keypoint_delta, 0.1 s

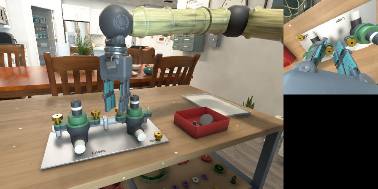R -70 184 455, 0 100 0, -95 0 30, 31. Camera 1105, 1 31 95, 100 -4 0

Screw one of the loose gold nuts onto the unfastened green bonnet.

R507500499502500524498500478
